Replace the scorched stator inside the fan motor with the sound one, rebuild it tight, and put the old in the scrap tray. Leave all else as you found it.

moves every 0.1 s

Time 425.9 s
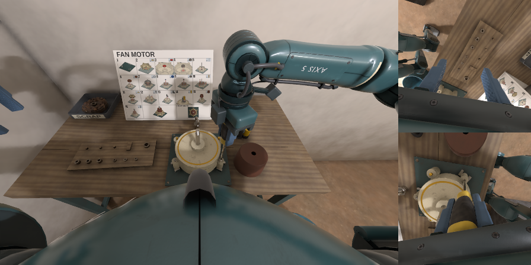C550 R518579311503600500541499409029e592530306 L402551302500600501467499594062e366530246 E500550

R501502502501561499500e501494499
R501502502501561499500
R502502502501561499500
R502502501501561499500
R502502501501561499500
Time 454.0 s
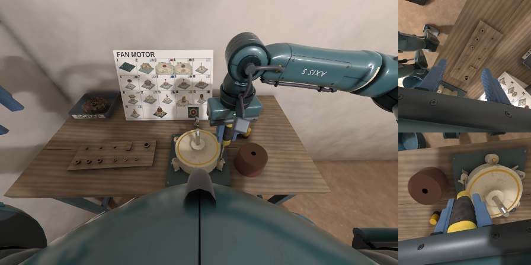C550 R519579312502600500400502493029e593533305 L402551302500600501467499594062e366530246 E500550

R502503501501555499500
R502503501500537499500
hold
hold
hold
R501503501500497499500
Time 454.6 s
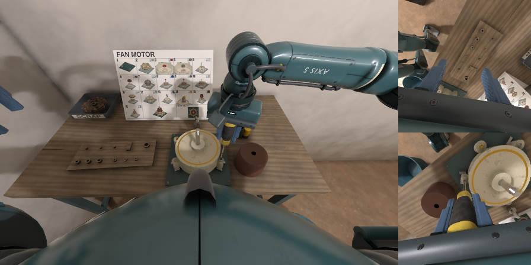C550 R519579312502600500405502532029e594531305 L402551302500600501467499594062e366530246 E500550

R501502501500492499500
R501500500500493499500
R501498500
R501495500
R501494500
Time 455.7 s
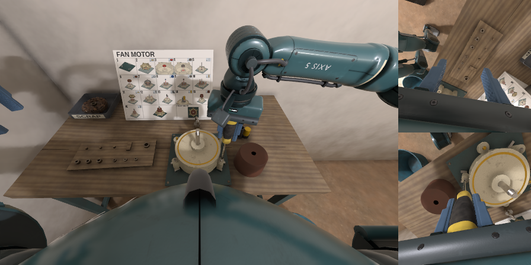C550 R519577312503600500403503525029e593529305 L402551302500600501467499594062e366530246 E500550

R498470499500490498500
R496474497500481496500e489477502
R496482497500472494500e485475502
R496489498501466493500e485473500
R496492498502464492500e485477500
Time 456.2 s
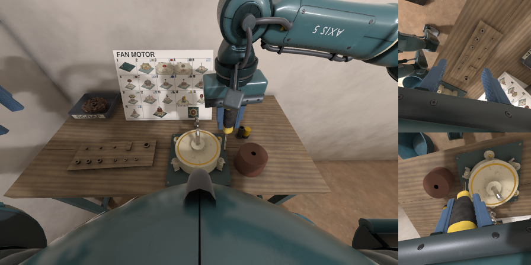C550 R517565311511599502401511487029e587518306 L402551302500600501467499594062e366530246 E500550

R496492498503463492500e486475498
R495492499504463493500e488478497
R494492500505463494500e490485498
R493492501506463494500
R493492503507463494500 L503499501500500499482
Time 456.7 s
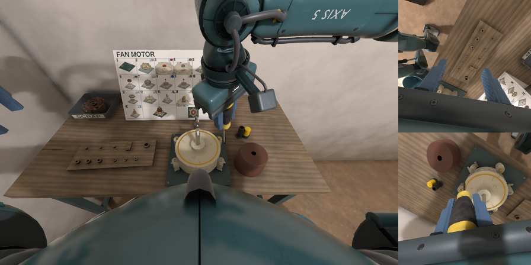C550 R515560311517597519433526431029e581509305 L402551302500600501467499594062e366530246 E500550

R492491506507464495500 L521495506502502495500
R491490508508464497500 L541489513503505490500
R490490509508463498500 L551486516504507487500
R490491510509463498500 L552486516504507486500
R489491509509463499500e516504496 L552486515504507486500
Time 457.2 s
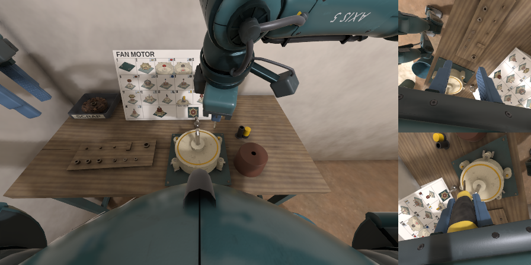C550 R510556314506592538484539409029e583509304 L418547307515599505473499596044e368523253 E500550

R490492508509463501500e521507494 L552485515503507486500
R491492508509463502500 L553485515503507486500
R491493508509464503500 L553486515503507485500e512483521
R489492508509464504500 L552485515502507485500
R489492507508463505500 L551484515502507485500
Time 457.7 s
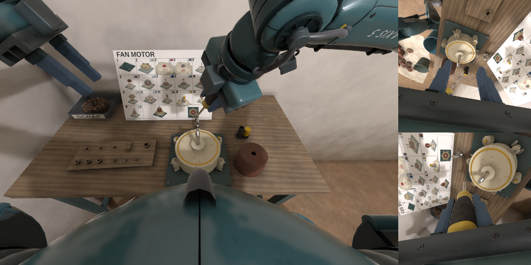C550 R504552319471585545545553428029e595516301 L448539316542591506487500599044e374514265 E500550

R490491508507463506500 L552484515502506485500
R490491508507464506500 L552485514501506486500
R490491507506464507500 L552486513501507486500e519491526
R490491507505463508500 L550490513501507486500e519494525
R491491507504463508500 L545506509501504490500
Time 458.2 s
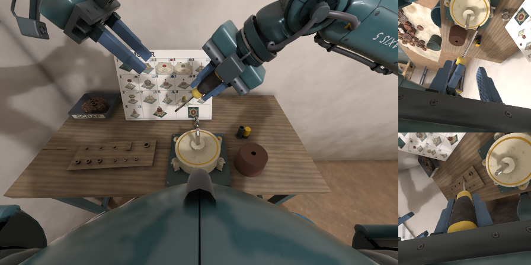C550 R499548322441577525570564469029e604530298 L473531323561579502497500600044e383510279 E500550

R492492507503466508500 L538521504500502495500
R494495504502478505500 L523519501
L508508500
hold
R500500499501500500500
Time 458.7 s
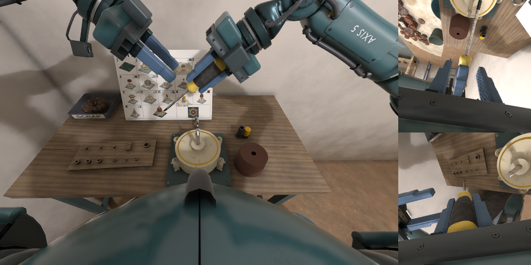C550 R496545324429570500570571499029e602536300 L486537324567575500500500600044e387511285 E500550

R501500500
hold
L501501500
L509506501
L518511502
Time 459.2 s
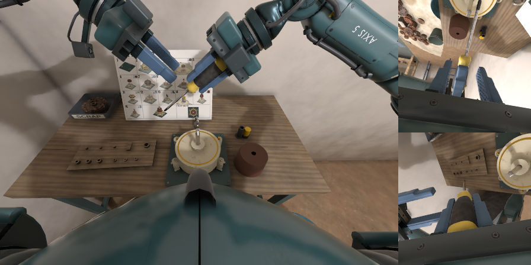C550 R496545324429570500570571500029e602536300 L487538325567575500500499600044e388511286 E500550

L520514502
L516514501
L512514500
L511512499
L507508500
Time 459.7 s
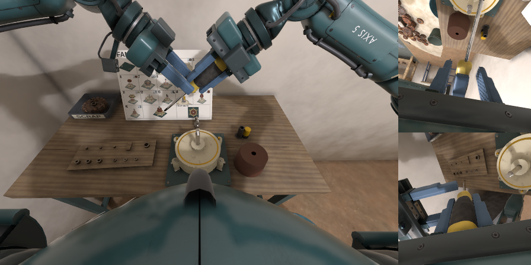C550 R496545324429570500570571500029e602536300 L495545325566575500500500600044e393511291 E500550

L503503500
hold
L500500500500500500460
L500500500500500500460
L500500500500500500461
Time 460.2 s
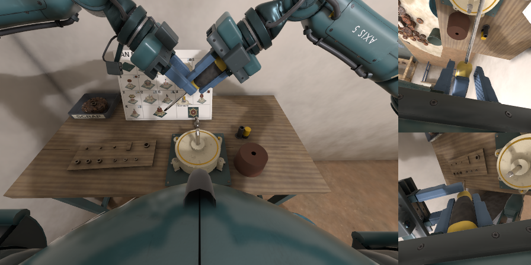C550 R496545324429570500570571500029e602536300 L496546325566575500500500600030e393511291 E500550

hold
hold
hold
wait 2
R500500500500500500525
hold
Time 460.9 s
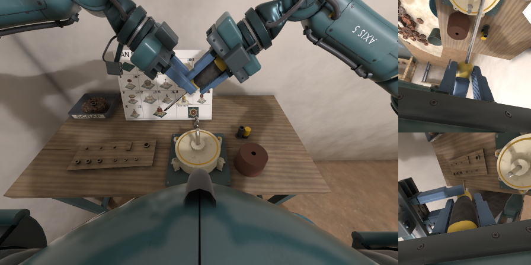C550 R496545324429570501570571500038e602536300 L496546325566575500500500600026e393511291 E500550

hold
hold
hold
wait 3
R516484500
R533468499e517485486
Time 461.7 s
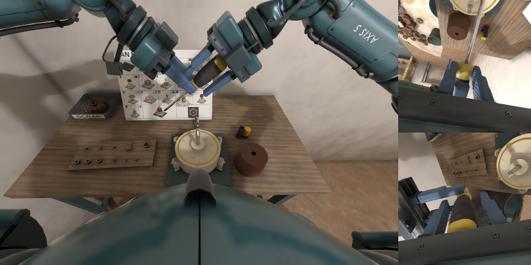C550 R498543324429570500570571500054e603535299 L496546325566575500500500600026e393511291 E500550

R542459499
R538463499
R523477499
R508491500
hold
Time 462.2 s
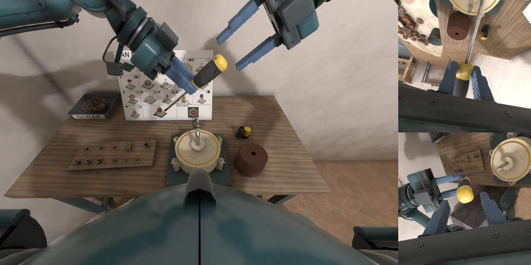C550 R513529324429570500570571500054e610530293 L496546325566575500500500600026e393511291 E500550

hold
B501499499
B503496491
B508490476
B514483458
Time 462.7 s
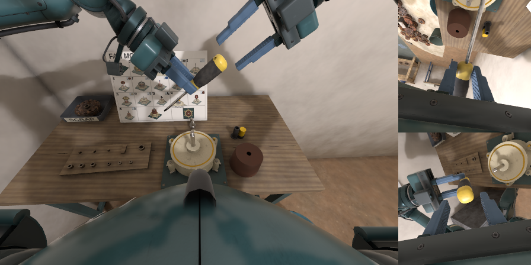C550 R513529324429571500571571500054e608530294 L496546325567575500500499600026e392511289 E500550

B519477444
B522472435
B524470431
B523471432
B521474438
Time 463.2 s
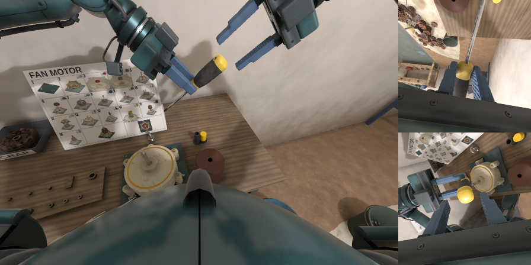C550 R513529324429570500570571500054e607530294 L496546325566575500500500600026e390511287 E500550

B517479448
B512485463
B506492480
hold
hold
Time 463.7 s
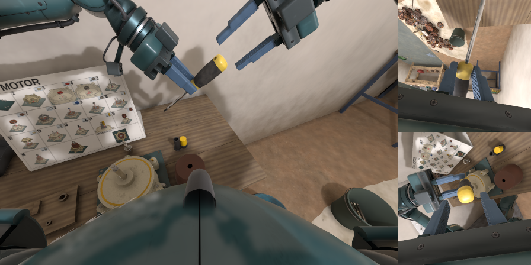C550 R513529324429570500570571500054e609530293 L496546325566575500500500600026e393511291 E500550

R499500499
hold
hold
hold
R503501499500502499500 L500502501500497500500
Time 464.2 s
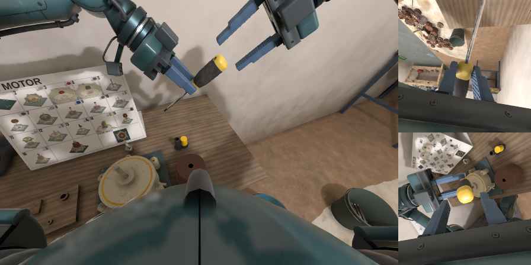C550 R513529324429570500570571500054e610530293 L496546325566575500500500600026e393511291 E500550

R523507496499515494500 L500510510500484503500
R545514492497529488500 L500519518499469506500
R557516488496536485500 L500523521498462508500
R559517488494537485500 L498524521497460508500
R558517488491537487500 L497524522496460507500e535462501
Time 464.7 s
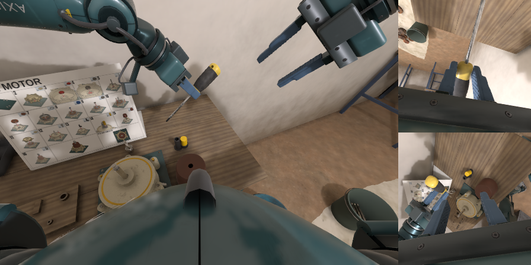C550 R535535320451583526573556461054e622527278 L496556334551581528452500588026e399500290 E500550

R559517487489537488500 L497524521495460506500e542466504
R559517485488537489500 L497524520494459505500e546474507
R558517484487538490500 L496524518493459504500e548483510
R558516483485538492500 L496524517493460504500
R558516483484537494500 L497524517493460503500
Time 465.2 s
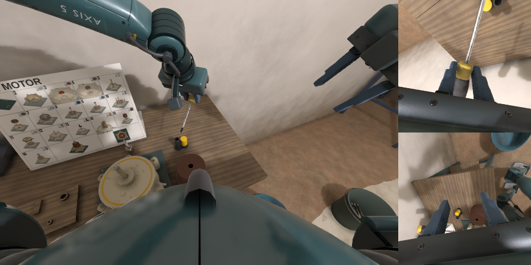C550 R566543312488595528536531412054e630527262 L494568344515589543406500534026e423488294 E500550

R557516482484537497500 L498524516492460501500
R553515482484535499500 L498523514492462500500
R538510486488526499500 L499516509494472499500
R522506492493516500500 L500510505497483499500
R514503495496510500500 L499506504498489499500
